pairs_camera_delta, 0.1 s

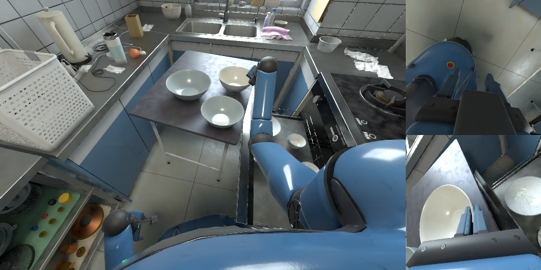R 274 -297 817, 6 -10 99, 77 63 1, 9. L -266 403 637, 0 59 81, 0 -81 59, 60. Base. Head -15 53. Camera 878, 0 -60 -80

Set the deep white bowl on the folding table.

R: position x=-1 y=+2 z=+2 rotation rx=+0.6 ry=-0.6 rz=+0.4 grip=-9 | L: position x=+0 y=+0 z=+0 | base forward=+0 left=+0 turn_left=+0.0
